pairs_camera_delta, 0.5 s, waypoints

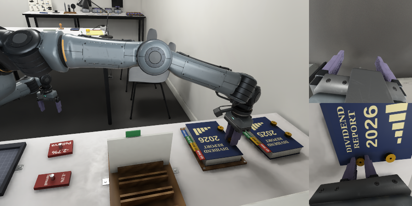R 305 144 767, -5 86 51, -28 -51 82, 25. L -634 39 1184, -5 86 52, 100 7 -1, 94. Base. Camera 1310, 5 -86 -52

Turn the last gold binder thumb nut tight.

R: position x=+0 y=+0 z=+0 rotation rx=-2.1 ry=+35.5 rz=+21.4 grip=-25 | L: position x=+0 y=+0 z=+0 | base forward=+0 left=+0 turn_left=+0.0
